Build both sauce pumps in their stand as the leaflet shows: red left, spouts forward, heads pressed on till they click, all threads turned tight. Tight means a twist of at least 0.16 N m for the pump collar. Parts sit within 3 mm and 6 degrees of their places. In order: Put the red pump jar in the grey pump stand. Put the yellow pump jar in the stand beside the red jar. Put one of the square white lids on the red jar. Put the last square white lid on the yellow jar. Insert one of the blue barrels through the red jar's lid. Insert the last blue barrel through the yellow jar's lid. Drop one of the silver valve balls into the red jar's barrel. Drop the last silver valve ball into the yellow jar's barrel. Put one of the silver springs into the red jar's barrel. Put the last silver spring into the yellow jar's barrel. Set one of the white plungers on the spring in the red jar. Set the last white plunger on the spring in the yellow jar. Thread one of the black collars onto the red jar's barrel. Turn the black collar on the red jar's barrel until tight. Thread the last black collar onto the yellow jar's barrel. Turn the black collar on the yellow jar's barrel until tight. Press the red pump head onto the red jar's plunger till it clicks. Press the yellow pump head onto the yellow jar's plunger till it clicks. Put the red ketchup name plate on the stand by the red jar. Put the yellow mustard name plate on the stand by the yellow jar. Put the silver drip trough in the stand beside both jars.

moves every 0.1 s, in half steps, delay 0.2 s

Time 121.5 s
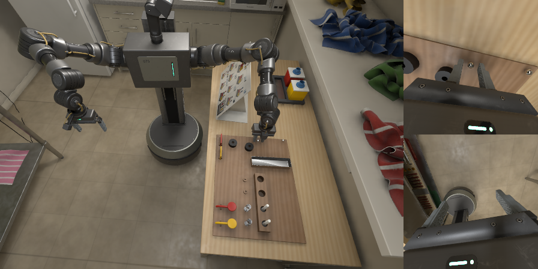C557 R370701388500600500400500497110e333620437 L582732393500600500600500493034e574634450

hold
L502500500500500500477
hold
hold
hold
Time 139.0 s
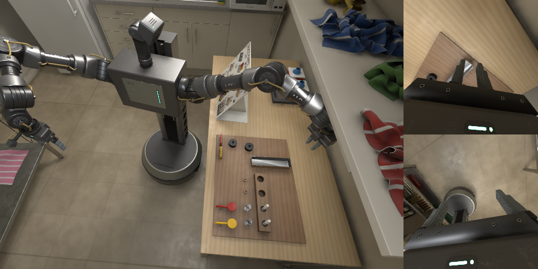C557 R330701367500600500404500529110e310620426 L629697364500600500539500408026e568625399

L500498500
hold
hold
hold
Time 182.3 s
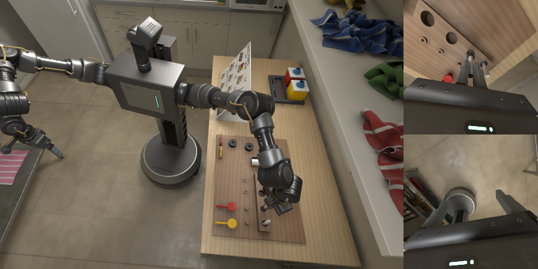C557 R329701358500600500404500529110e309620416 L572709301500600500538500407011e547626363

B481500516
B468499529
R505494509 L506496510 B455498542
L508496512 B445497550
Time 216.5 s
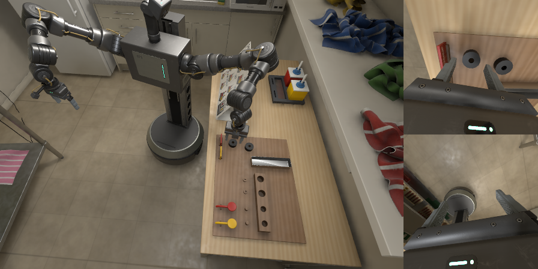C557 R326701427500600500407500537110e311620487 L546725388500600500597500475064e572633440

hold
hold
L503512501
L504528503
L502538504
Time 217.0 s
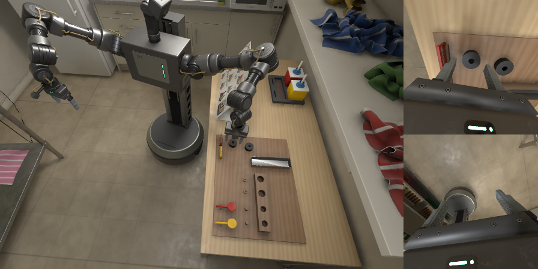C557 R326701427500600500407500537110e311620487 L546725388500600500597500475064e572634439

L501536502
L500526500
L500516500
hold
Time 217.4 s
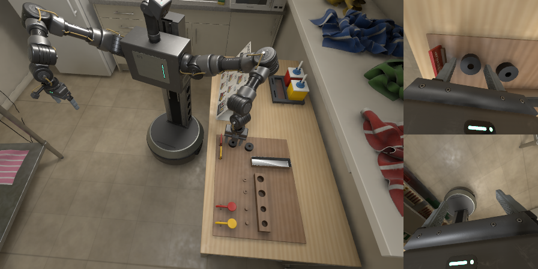C557 R326701427500600500407500537110e311620487 L547732388500600500597500475064e574637438

hold
hold
L500500500498500501472
hold
hold
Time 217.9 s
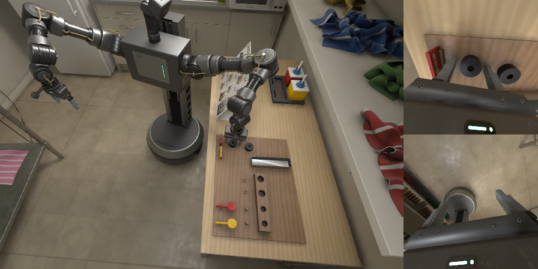C557 R326701427500600500407500537110e311620487 L547733388500600500597500475064e574639437

hold
hold
hold
hold
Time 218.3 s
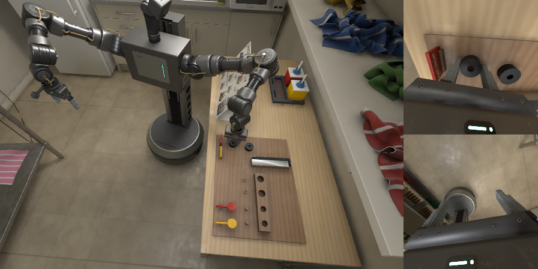C557 R326701427500600500407500537110e311620487 L547733388500600500597500475045e575639438

hold
L501478502
L506460504
L531452513
L565458526
L595466537
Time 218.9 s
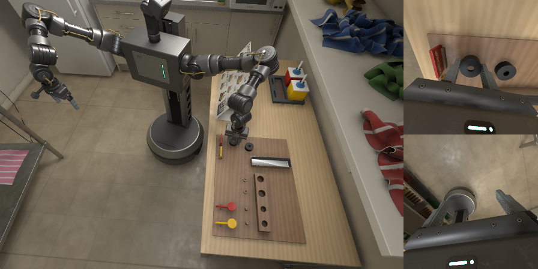C557 R326701427500600500407500537110e311620487 L547729389500600499597500475045e574637439

L608474541e511474571
L606478541
L592480536
L567484526
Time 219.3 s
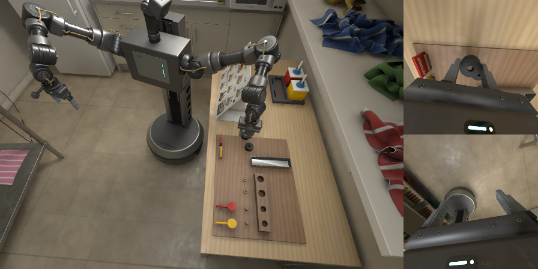C557 R326701427500600500407500537110e311620487 L565723396499600499597501475045e577633452

L545490518
L522496507
hold
L500500500502500499500
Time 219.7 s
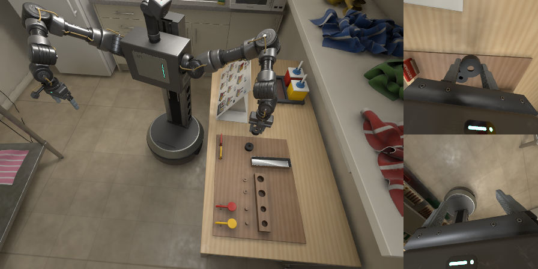C557 R326701427500600500407500537110e311620487 L577720400500600499597500475045e577630459

hold
hold
B500500504
B500500515
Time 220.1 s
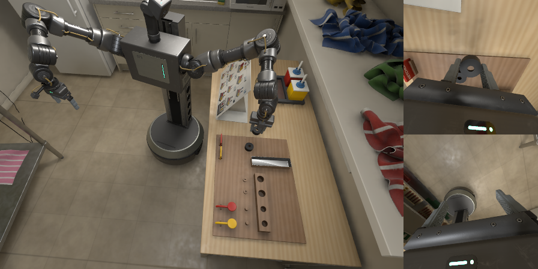C557 R326701427500600500407500537110e311620487 L578720400500600500597500475045e577629459

B500500532
R504500498 L504500503 B500500548
B500500561
R504498498 B500500569
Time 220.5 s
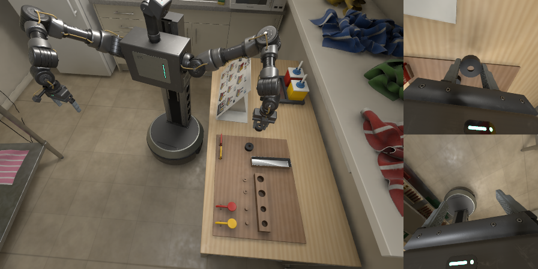C557 R334701418500600500404500530110e314620477 L587720412500600500599500483045e582629470

L501500502 B500500572
R500500500 L501500502 B500500571
B500500566
B500500558
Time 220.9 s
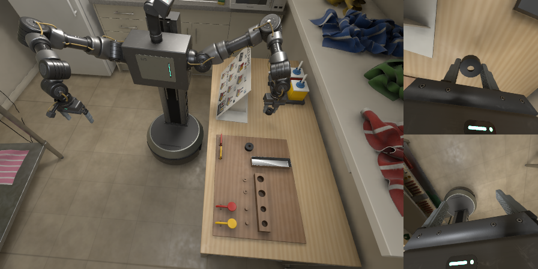C557 R354701400500600500401500512110e322620457 L604720439500600500600500501045e587629492

B500500544
R496500500 L498498498 B500500529
hold
R494500500 L496498496
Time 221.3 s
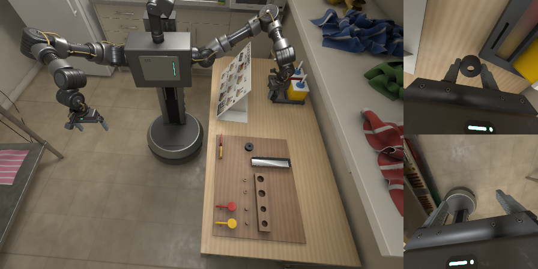C557 R374701387500600500400500496110e335620435 L615720466500600500599500517045e589630519

hold
hold
hold
hold
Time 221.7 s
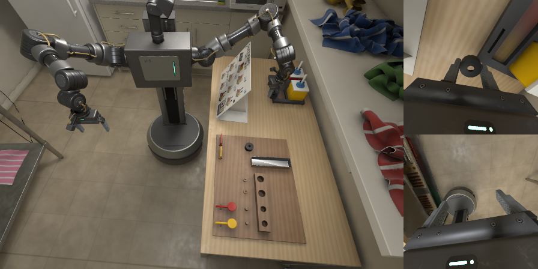C557 R373701387500600500400500496110e335620435 L614720466500600500599500517045e590630519

L500496500
L500488500
L504468506
L511448512
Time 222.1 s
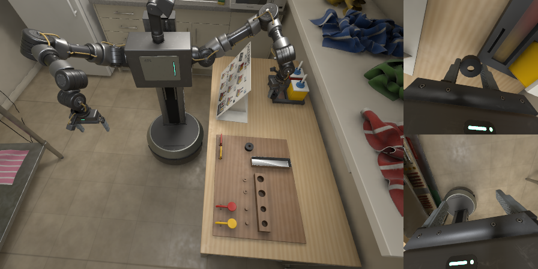C557 R374701387500600500400500496110e335620436 L614720466500600500599500517045e590630519

L517444517500496500500
L523450525500490500500
L542454542500482500500
L561450557500478500500
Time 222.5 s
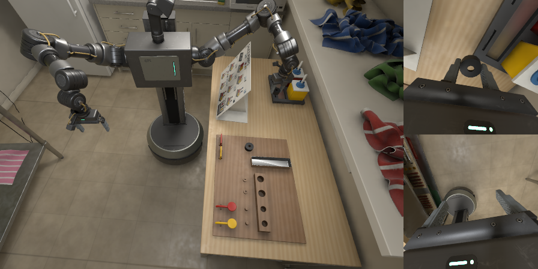C557 R373701387500600500400500496110e335620436 L617710469500600500598500520045e586624521

L572444571500476500500
L574440575500474500500
L574440575502474498500
L576440572502474498500e484470461
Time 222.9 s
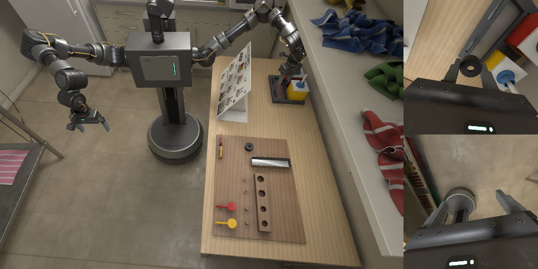C557 R374701387500600500400500496110e335620436 L630699481499600499594501535045e582620522

L573444571502476498500e489474448
L569446567500478500500
L557456555500480500500
L550466550500482498500
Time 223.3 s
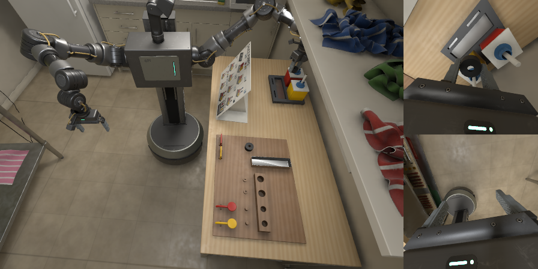C557 R373701387500600500400500496110e335620436 L644688495500600500587501550045e581616513

L552476550500482498500
L555480553500482498500
L548498548500484500500
L534520532500490500500
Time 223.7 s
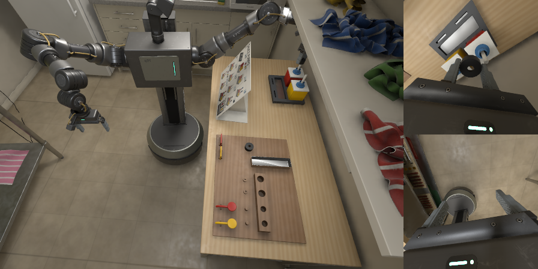C557 R373701387500600500400500496110e335620436 L653683503500600499581500559045e584619506

L517534517
L504532508500498498500
L498522500
L498514498
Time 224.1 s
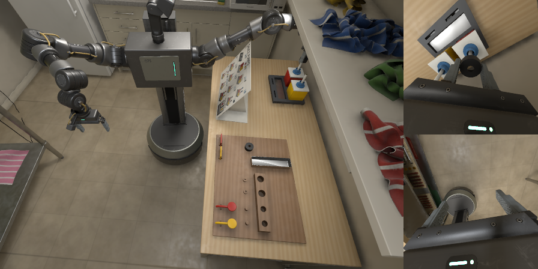C557 R374701387500600500400500496110e335620436 L659686509500600499577501564045e589626503

hold
L500504500
L500502500
hold
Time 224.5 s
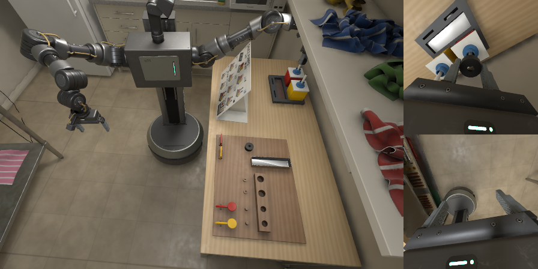C557 R373701387500600500400500496110e335620436 L658689509501600499577500564045e590627505

hold
L498500500
L498504500
L498508500
L498512502
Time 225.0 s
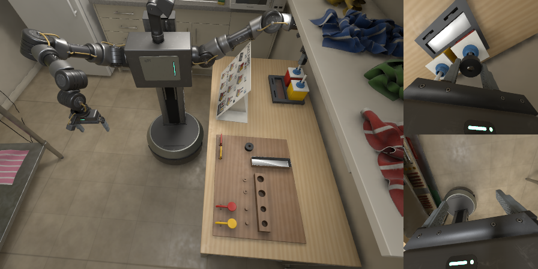C557 R373701387500600500400500496110e335620436 L658689509501600499577500564045e590627505

L498512500
L500512500
L500512500
L500512500
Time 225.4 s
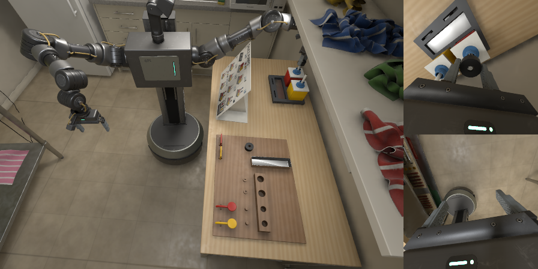C557 R374701387500600500400500496110e335620436 L658692509501600499577500564045e590627507

L500510500
L500510500
L498512500
L498512500
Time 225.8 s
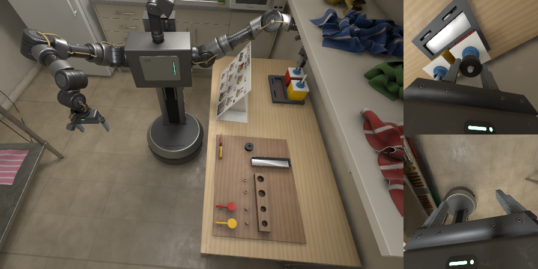C557 R374701387500600500400500496110e335620436 L658694509501600499577500564045e590628508

L500512500
L500512500
L500512502
L500512502
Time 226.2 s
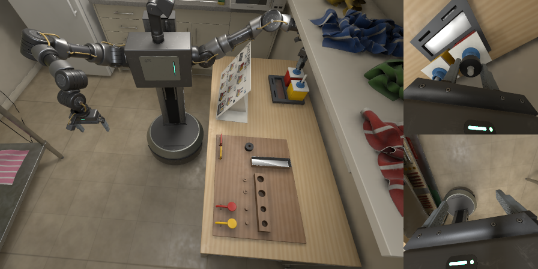C557 R373701387500600500400500496110e335620436 L658696509501600499577500564045e591629510

L500512500
L500512500
hold
hold
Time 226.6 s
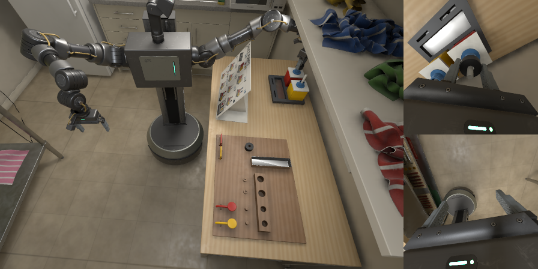C557 R373701387500600500400500496110e335620436 L658699509501600499577500564045e591630511

L498500500
hold
hold
hold
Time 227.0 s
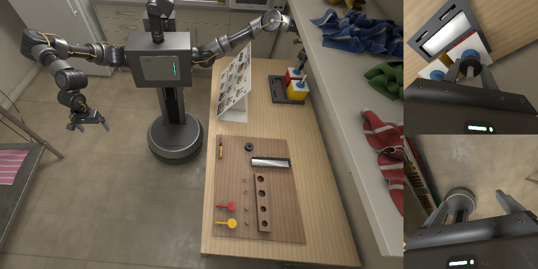C557 R373701387500600500400500496110e335620436 L658700509501600499577500564045e591630512

hold
L500500500
L500504500
L500508500
L500510500
L500510500
L500510500
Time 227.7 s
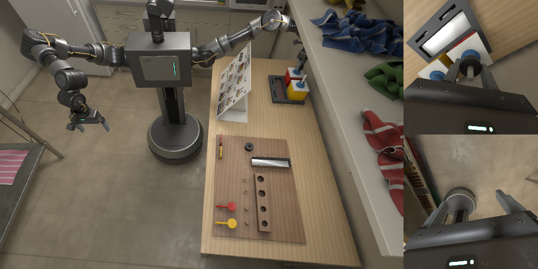C557 R373701387500600500400500496110e335620436 L658700509501600499577500564045e591631512

L500510500
L500510500
L500508500
L500500500
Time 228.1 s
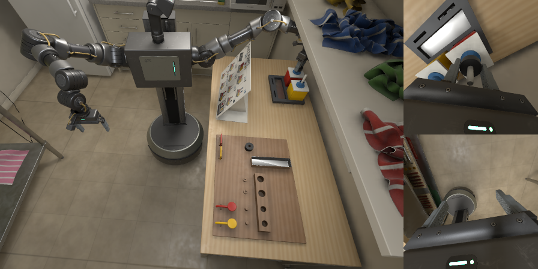C557 R373701387500600500400500496110e335620436 L658703509501600499577500564045e592632513

hold
hold
hold
hold
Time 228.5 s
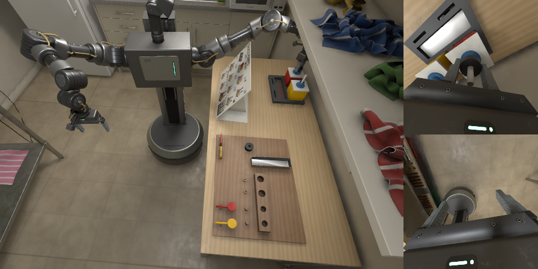C557 R373701387500600500400500496110e335620436 L658703509501600499577500564045e592632513

hold
L500500502500548500500
L498500500502598500500
L498500500502630500500
L498500500502632500500
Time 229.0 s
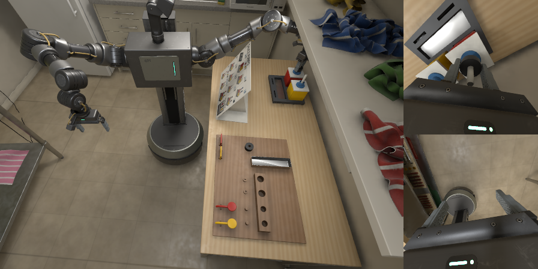C557 R373701387500600500400500496110e335620436 L658703509500600499582500557045e592631513

L498500500500632500500
L498500500500630500500
L498500500500632500500
L500500500500634498500
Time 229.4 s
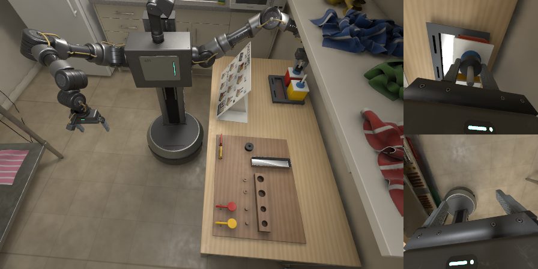C557 R373701387500600500400500496110e335620436 L658703509500600500597500474045e589626512

L500500500500634498500
L500500502500630498500
L500500502500630500500
L500500500500630500500
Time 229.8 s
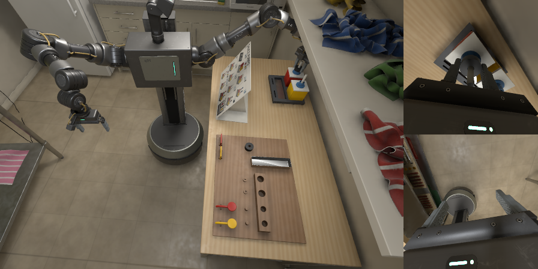C557 R373701387500600500400500496110e335620436 L658703509500600500530500405045e586622510

L500500500500632500500
L500500500500632498500
L500500502500634498500
L500500500500634500500
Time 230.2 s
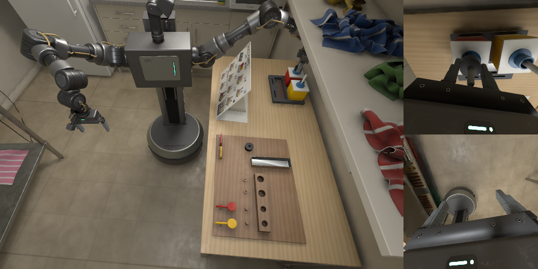C557 R373701387500600500400500496110e335620436 L658703509500600500446500416045e585620507

L502500500500632500500
L502500500500632500500
L500500500500632500500
L500500500500632500500
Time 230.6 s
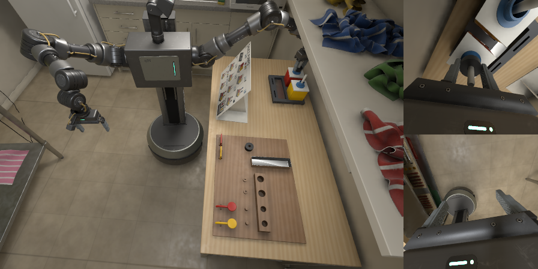C557 R373701387500600500400500496110e335620436 L658703509500600500402500478045e585621504

L500500500500632500500
L500500500500632500500
L500500500500632500500
L500500500500624500510
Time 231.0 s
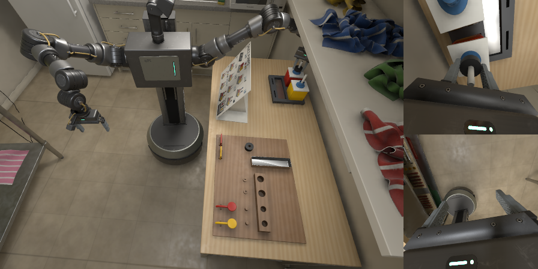C557 R374701387500600500400500496110e335620436 L658703509500600500429500570045e588624501

L500500500500584500509
hold
hold
hold
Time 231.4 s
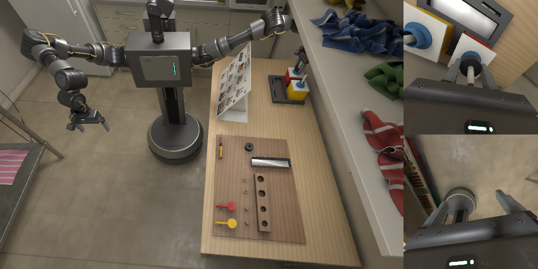C557 R374701387500600500400500496110e335620436 L658703509500600500490500600054e590627500

hold
L500500500500454500500
L500500500500408500500
L500500500500380500500
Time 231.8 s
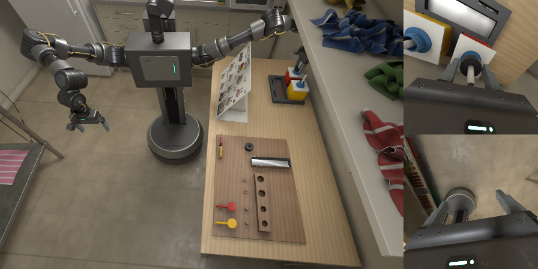C557 R374701387500600500400500496110e335620436 L658703509500600500483500598054e590627500

L498498500500376500500
L498498500500376500500
L500500500500376500500
L500500500500378500500
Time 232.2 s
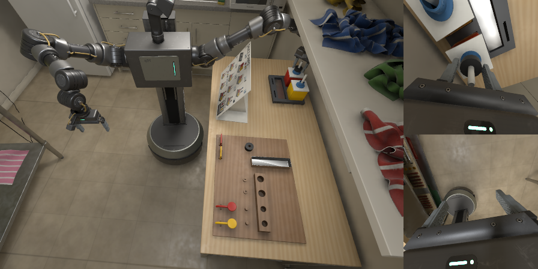C557 R373701387500600500400500496110e335620436 L658703509500600500422500563054e588624501

L500500500500378500500
L500498500500378500500
L500498500500378500500
L500500500502376500500
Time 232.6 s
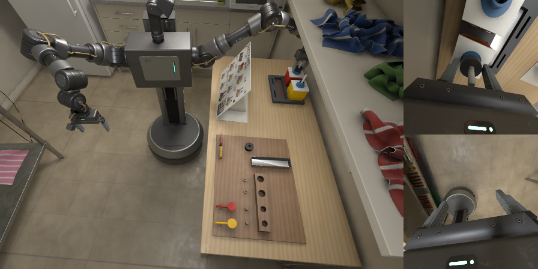C557 R374701387500600500400500496110e335620436 L658703509500600500401500485054e586622504

L500500500502376500500
L500500500502376500500
L500500500500376500500
L500500502500376500500
